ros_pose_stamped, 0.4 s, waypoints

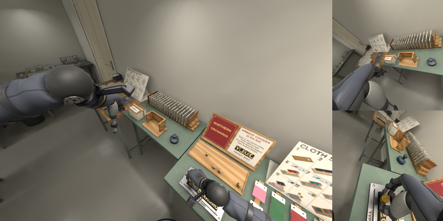R 327 -168 916, 1 0 -100, 96 27 1, 26, tips 15 26 124, 24 68 126, 6 68 125, -10 42 59, -22 40 53. L 457 145 1320, 0 0 -100, -100 0 0, 96, tips 15 12 123, 21 -106 124, 4 -106 125, -13 -107 122, -28 -104 102. Base. Camera 133 -6 1617, 76 -7 -64, -10 -100 0
right_pose: {position: {x: 0.3272, y: -0.1679, z: 0.9164}, orientation: {x: 0.603, y: 0.798, z: 0.000, w: 0.004}}
right_gripper: {position: 0.0264}
right_thumb: {thumb_x: 0.0150, thumb_y: 0.0263, thumb_z: 0.1240}
right_index: {index_x: 0.0242, index_y: 0.0679, index_z: 0.1257}
right_middle: {middle_x: 0.0064, middle_y: 0.0676, middle_z: 0.1254}
right_ring: {ring_x: -0.0100, ring_y: 0.0419, ring_z: 0.0588}
right_little: {little_x: -0.0223, little_y: 0.0405, little_z: 0.0534}
left_pose: {position: {x: 0.4567, y: 0.1453, z: 1.3198}, orientation: {x: 0.707, y: -0.707, z: 0.001, w: 0.000}}
left_gripper: {position: 0.0960}
left_thumb: {thumb_x: 0.0151, thumb_y: 0.0120, thumb_z: 0.1231}
left_index: {index_x: 0.0211, index_y: -0.1057, index_z: 0.1242}
left_middle: {middle_x: 0.0040, middle_y: -0.1062, middle_z: 0.1253}
left_ring: {ring_x: -0.0125, ring_y: -0.1069, ring_z: 0.1215}
left_little: {little_x: -0.0281, little_y: -0.1044, little_z: 0.1022}
base: {forward: 0.0000, left: 0.0000, turn_left: 0.000}

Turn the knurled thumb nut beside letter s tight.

right_pose: {position: {x: 0.3276, y: -0.1697, z: 0.9172}, orientation: {x: 0.273, y: 0.962, z: 0.000, w: 0.000}}
right_gripper: {position: 0.0271}
right_thumb: {thumb_x: 0.0153, thumb_y: 0.0260, thumb_z: 0.1242}
right_index: {index_x: 0.0241, index_y: 0.0676, index_z: 0.1257}
right_middle: {middle_x: 0.0063, middle_y: 0.0673, middle_z: 0.1254}
right_ring: {ring_x: -0.0100, ring_y: 0.0414, ring_z: 0.0641}
right_little: {little_x: -0.0216, little_y: 0.0397, little_z: 0.0584}
left_pose: {position: {x: 0.4579, y: 0.1438, z: 1.3197}, orientation: {x: 0.707, y: -0.707, z: 0.000, w: 0.000}}
base: {forward: 0.0001, left: 0.0000, turn_left: 0.000}
